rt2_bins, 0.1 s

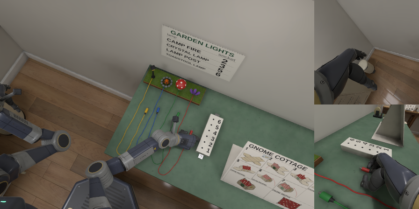R 609 -337 -5, 49 0 -87, 3 -100 2, 12, tips 18 27 105, 18 66 107, 6 43 74, -10 40 66, -21 39 60. L 366 420 264, 6 1 -100, -54 -84 -4, 96, tips 15 12 123, 21 -106 124, 4 -106 125, -13 -107 122, -28 -104 102. Base. Camera 276 -305 1287, 30 14 -94, 42 -91 0

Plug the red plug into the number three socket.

0 128 128 128 128 128 128 208 128 127 129 128 129 129 128 128 128 128 128 128 128 128 128 128 128 128 128 128 128 0 128 128 128 128 128 128 128 128 128 128 128 128 128 128 128 128 128 128
